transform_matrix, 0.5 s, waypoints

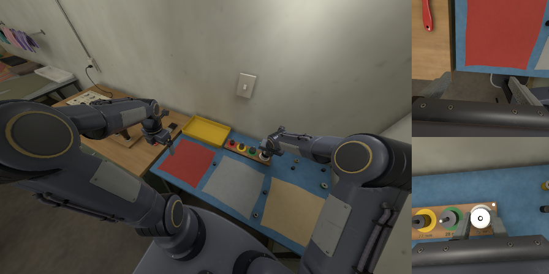R 591 -59 910, 42 0 -91, 0 -100 1, 34. L 282 396 1027, 0 0 -100, 0 -100 0, 110. Base. Camera 41 38 1541, 58 31 -76, 47 -88 0
right matrix: 0.907 0.004 0.422 0.591 0.006 -1.000 -0.003 -0.059 0.422 0.005 -0.907 0.910; gripper: 0.034
left matrix: 1.000 0.000 -0.002 0.282 0.000 -1.000 -0.002 0.396 -0.002 0.002 -1.000 1.027; gripper: 0.110
base: 0.000 0.000 0.000

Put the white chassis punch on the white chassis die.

right matrix: 0.907 0.005 0.422 0.590 0.007 -1.000 -0.003 -0.060 0.422 0.006 -0.907 0.897; gripper: 0.024
left matrix: 1.000 0.000 -0.001 0.282 0.000 -1.000 -0.001 0.396 -0.001 0.001 -1.000 1.027
base: 0.000 0.000 0.001
